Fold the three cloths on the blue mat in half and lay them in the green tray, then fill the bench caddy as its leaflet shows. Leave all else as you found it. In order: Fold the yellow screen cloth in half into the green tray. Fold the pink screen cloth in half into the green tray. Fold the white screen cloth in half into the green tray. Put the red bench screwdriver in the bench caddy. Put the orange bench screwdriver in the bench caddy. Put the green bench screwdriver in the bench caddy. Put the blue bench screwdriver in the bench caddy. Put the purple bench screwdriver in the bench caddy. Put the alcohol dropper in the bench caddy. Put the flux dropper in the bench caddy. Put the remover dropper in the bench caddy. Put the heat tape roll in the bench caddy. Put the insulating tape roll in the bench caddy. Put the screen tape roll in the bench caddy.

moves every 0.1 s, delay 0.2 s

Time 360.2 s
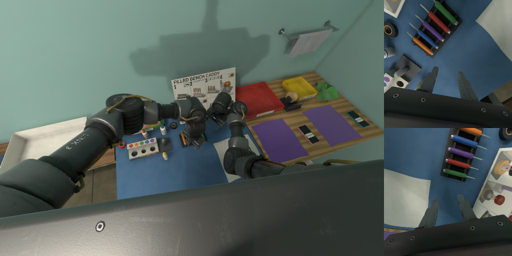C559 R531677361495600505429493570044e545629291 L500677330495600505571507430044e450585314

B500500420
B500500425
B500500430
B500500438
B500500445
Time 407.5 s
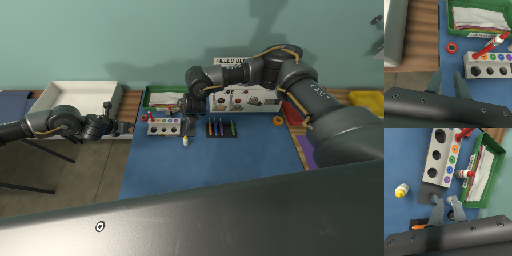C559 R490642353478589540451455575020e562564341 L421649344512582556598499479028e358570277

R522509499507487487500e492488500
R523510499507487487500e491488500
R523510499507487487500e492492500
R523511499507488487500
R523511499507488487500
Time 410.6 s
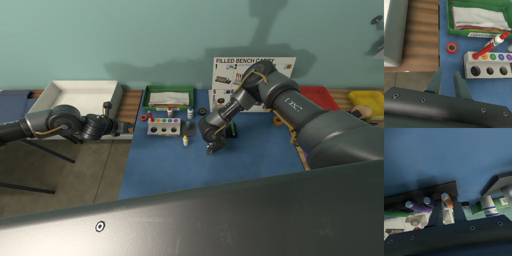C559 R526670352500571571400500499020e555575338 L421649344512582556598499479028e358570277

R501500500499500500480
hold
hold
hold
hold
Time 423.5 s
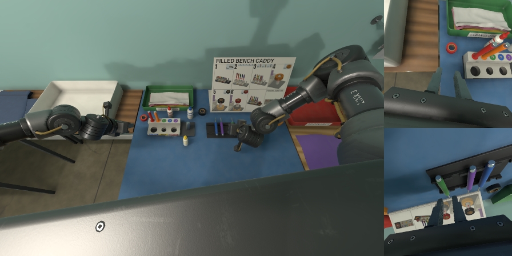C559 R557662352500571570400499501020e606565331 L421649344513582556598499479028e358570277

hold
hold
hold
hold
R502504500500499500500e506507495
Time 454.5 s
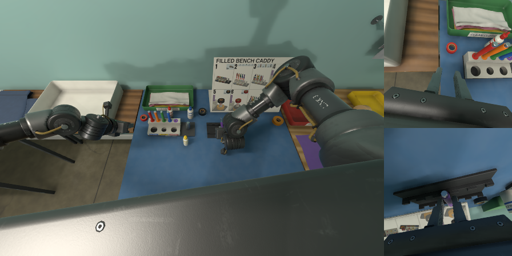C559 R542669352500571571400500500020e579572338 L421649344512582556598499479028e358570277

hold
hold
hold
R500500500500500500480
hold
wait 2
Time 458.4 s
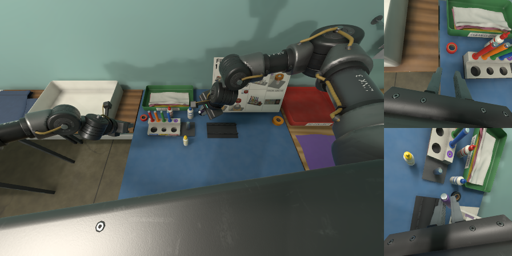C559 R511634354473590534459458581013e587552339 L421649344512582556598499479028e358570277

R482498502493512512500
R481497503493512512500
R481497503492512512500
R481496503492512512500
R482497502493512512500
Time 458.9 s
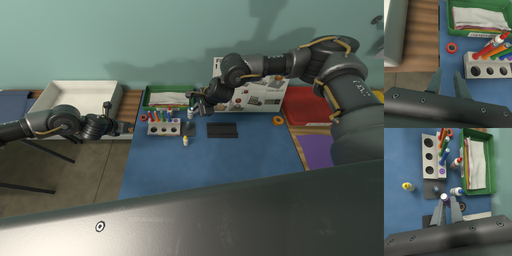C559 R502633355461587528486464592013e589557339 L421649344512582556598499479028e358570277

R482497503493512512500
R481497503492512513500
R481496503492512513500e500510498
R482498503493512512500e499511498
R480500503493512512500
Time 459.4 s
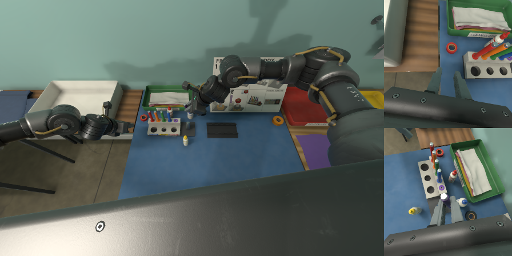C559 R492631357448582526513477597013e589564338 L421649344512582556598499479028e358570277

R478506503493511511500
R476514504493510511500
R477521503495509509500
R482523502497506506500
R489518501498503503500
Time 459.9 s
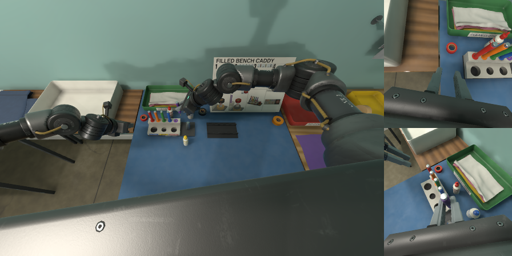C559 R481634359438574527535495594013e586572336 L421649345512582556598499479028e358570277

R496510500
hold
hold
hold
R501500500
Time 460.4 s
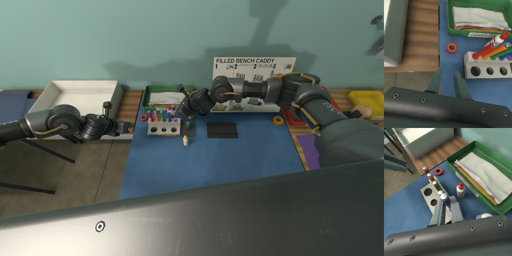C559 R476641359436571528541500591013e583580334 L421649345512582556598499479028e358570277

R501501500
R500502500
R500503500
R500503500
R500504500
R500505499
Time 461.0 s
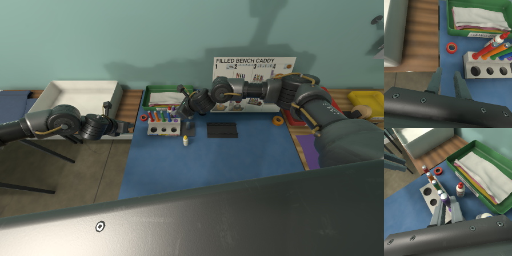C559 R476642359436571528540500591013e583581334 L421649344512582556598499479028e358570277

R500505499
hold
R500501500
hold
hold
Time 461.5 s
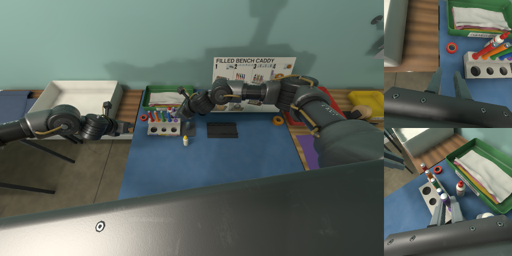C559 R476644359436571528540500591013e583582333 L421649344512582556598499479028e358570277

hold
R501504500
R501509500
R500513500
R500513500
R500511499
R500508499e499502499
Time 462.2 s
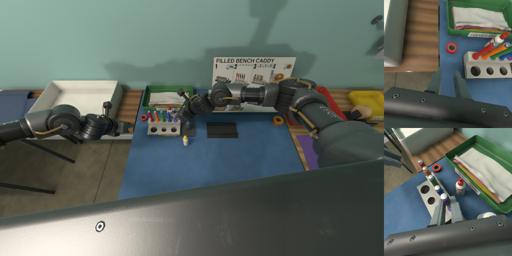C559 R476648359436571528540500591013e582584333 L421649344512582556598499479028e358570277

R500505500
R500503500
R500502500
hold
hold
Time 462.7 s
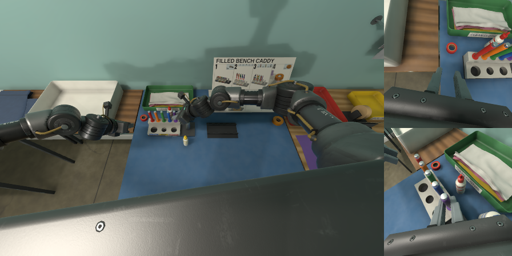C559 R476651359436571528540500591013e582586332 L421649344512582556598499479028e358570277

hold
R500499500500500500515
hold
hold
R500500499
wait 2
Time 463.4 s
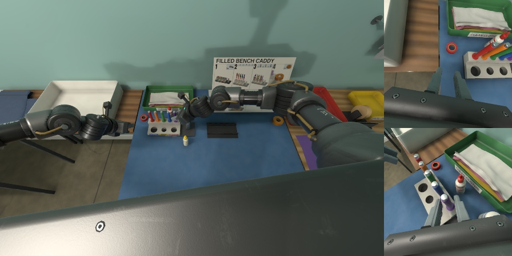C559 R476651359436571528540500591028e582586332 L421649344512582556598499479028e358570277

hold
hold
R502498499
R505495498
R508492497
R510489496
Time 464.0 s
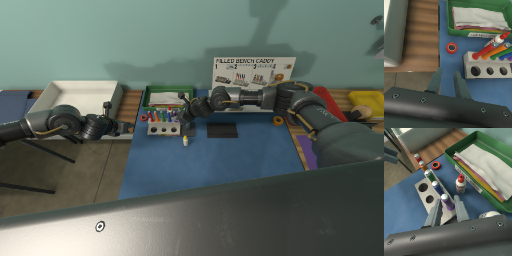C559 R476651359436571528540500591028e582586332 L421649344512582556598499479028e358570277

R512488496500501500500
R514488497500501499500
R521490502498503496500
R528490507496506494500
R534491512495508492500e511476506
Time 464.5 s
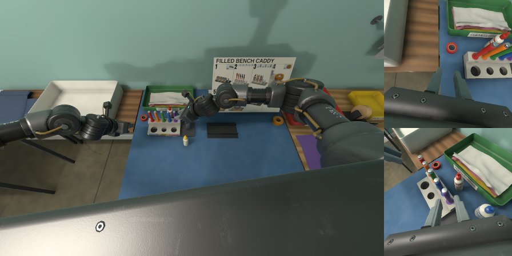C559 R482646357436571529541500591028e588583332 L421649345512582556598499479028e358570277

R533494515495508491500
R528498521495508490500
R521503526494508491500
R510511526496506493500
R502518522497504495500
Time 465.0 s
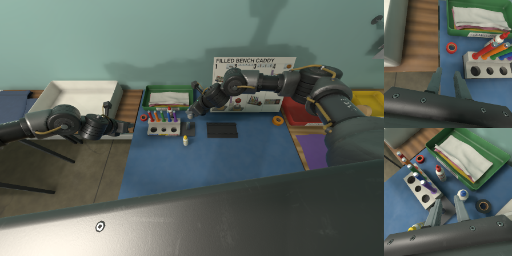C559 R497642364450581530552500585028e592573334 L420649345512582556598500479028e358570277

R496519514
R494516509
R494513504
R495511503
R496508502
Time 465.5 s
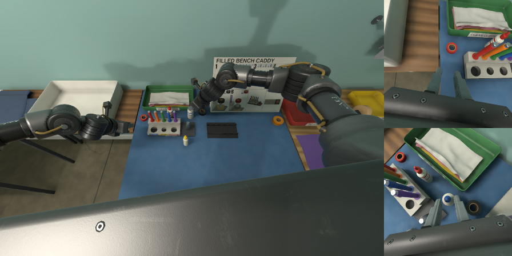C559 R498650374458586529558500582028e585574336 L421649344512582556598499479028e358570277

R497505502
R499503501
hold
hold
hold
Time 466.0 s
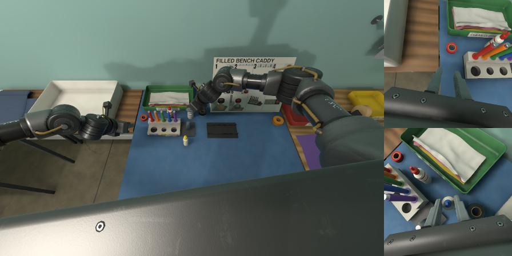C559 R496654375458586529558500582028e582576336 L421649344512582556598499479028e358570277

R500499500500500499496
hold
R499499500500500499496
R499499500499500500496
R500499500500500500496
R500500500500500500496
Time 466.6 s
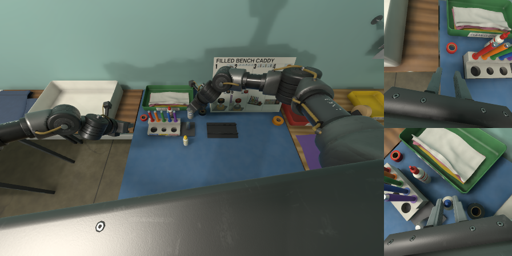C559 R496654375459587529558500582022e581576336 L421649344512582556598499479028e358570277

R500500499500500500496
R500500500500500500496
R500500500
R500500500500500500496
R500500500500500500505
Re499496501
hold
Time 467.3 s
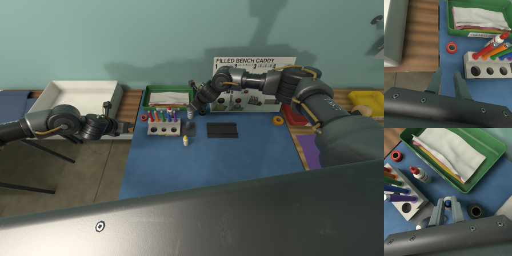C559 R496653375459587529558500582016e581576336 L421649344512582556598499479028e358570277

hold
R500493500
R500485499
R500475496
R500470490
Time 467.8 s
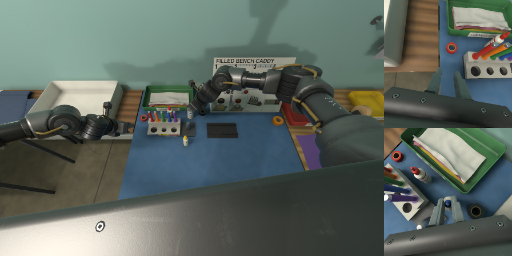C559 R496651375459587529558500582016e581574337 L421649344512582556598499479028e358570277

R499468484
R498470480
R497472478
R495475477e499483504
R490482476500499500500
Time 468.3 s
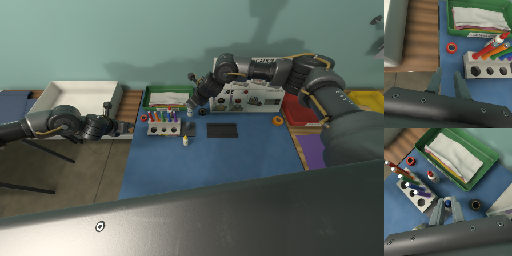C559 R495637368459587529558500582016e584568338 L421649345512582556598499479028e358570277

R485489475
R480496474
R477500474
R475502474
R474503476
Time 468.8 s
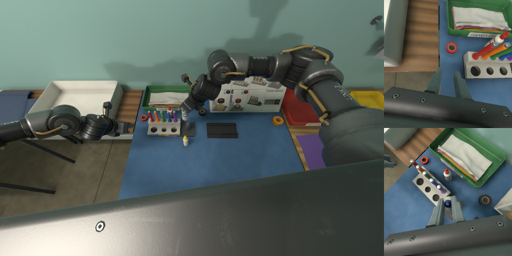C559 R489631355459587529557500582016e579563340 L420649344512582556598499479028e358570277

R472504482
R469506488e467502501
R467507495
R465508499
R465508500
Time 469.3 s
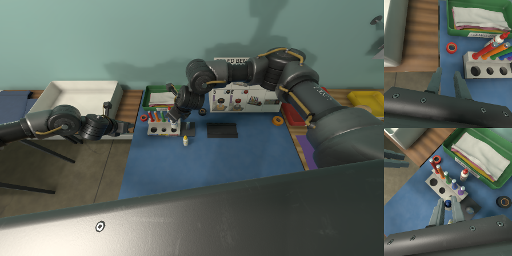C559 R474633346459587529557500582016e564565341 L420649344512582556598500479028e358570277

R465508501
R466509502
R466510503
R468512504e471505492
R472514505e474505492
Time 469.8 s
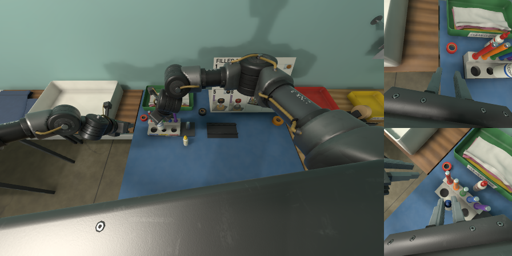C559 R455638347459587528557500582016e543569337 L421649344512582556598500479028e358570277

R482515504e485507494
R492514502
R498508501
R501503500
hold
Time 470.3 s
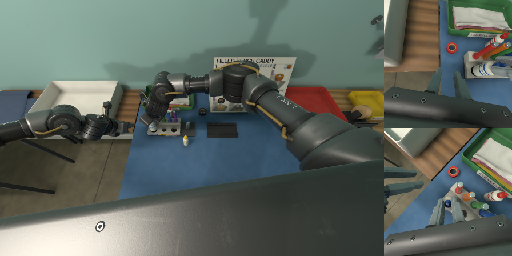C559 R446645348459587529557500582016e535572334 L421649344512582556598499479028e358570277

hold
hold
R500501501
R500502501
R500503500
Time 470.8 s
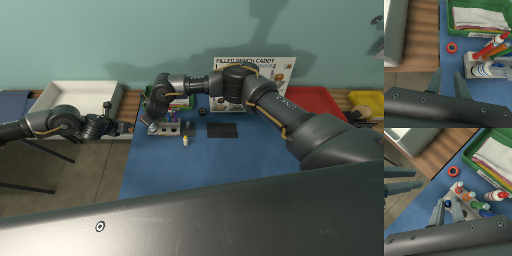C559 R446645348459587529557500582016e535572334 L421649344512582556598499479028e358570277

R500504499
R500504500
R501504500
R501504500
R501503500
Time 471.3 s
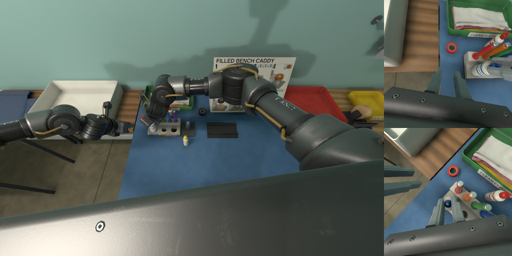C559 R446647348459587529557500582016e535573334 L421649344512582556598499479028e358570277

R500501500
R500500500
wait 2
R500503500
R500506500
R500507500
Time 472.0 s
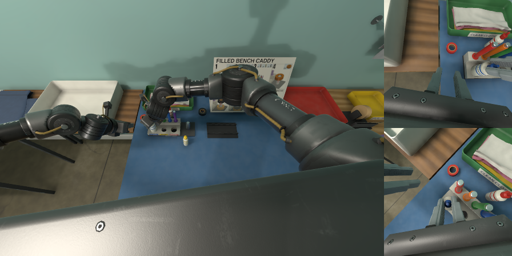C559 R446648348459587529557500582016e535574334 L421649344512582556598499479028e358570277

R500506500
R500505499
R500503499
R501503499
hold
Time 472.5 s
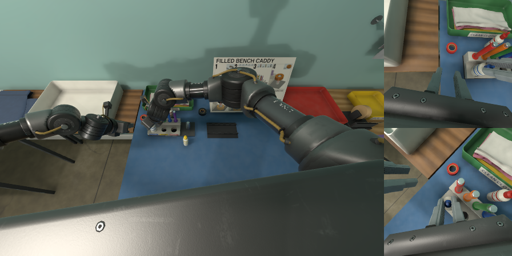C559 R446651349459587529557499582016e535576333 L421649345512582556598499479028e358570277

R500503500499500500500
hold
hold
R501502499500500500512
R501500499
hold
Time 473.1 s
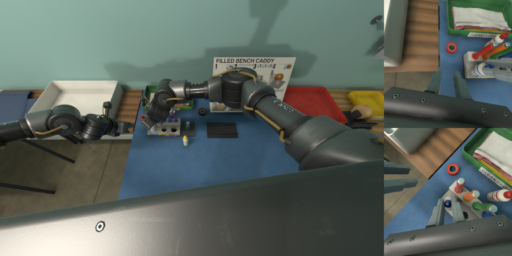C559 R446651349459586529557500582016e535576333 L420649345512582556598500479028e358570278

hold
hold
hold
hold
R501497500
R502494499
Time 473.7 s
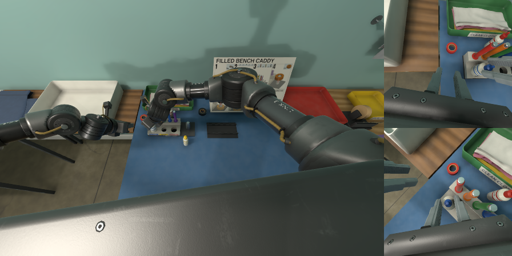C559 R446651348459586529557500582028e535576333 L421649345512582556598499479028e358570277

R505490497
R507488495
R508486494
R510486493e508490505
R518488491e516491507
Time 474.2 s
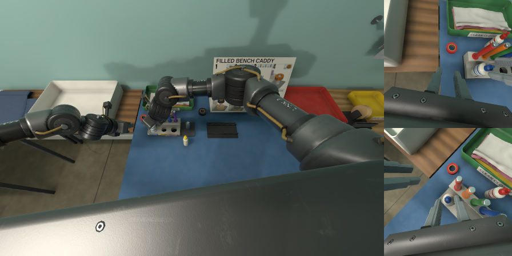C559 R448647347459586529557500582028e537575334 L421649345512582556598499479028e358570277

R527491488
R533494485
R535494484
R534496484
R534497483
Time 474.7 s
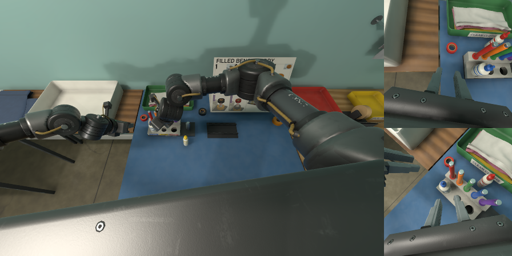C559 R460642341459586529557500582028e547572337 L421649344512582556598499479028e358570277

R534498484
R535499484499500499500e525496502
R535502485
R535505487
R535509488
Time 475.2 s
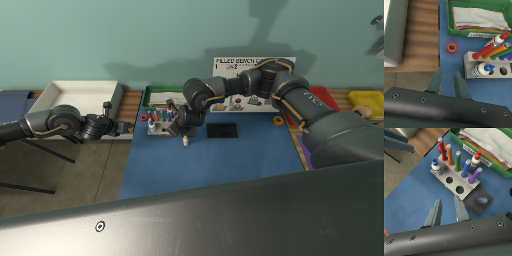C559 R478641333459587529557500582028e561572339 L421649344512582556598499479028e358570277

R532510489
R523515493
R512520498
R502521502
R495518505
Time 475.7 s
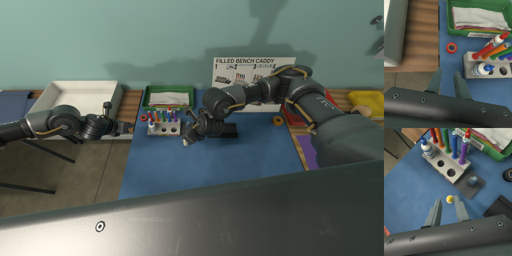C559 R493646328459587528557500582028e575576337 L420649345512582556598499479028e358570277

R493514505
R494511503
R496507502
R498505502e499501500
R499503501
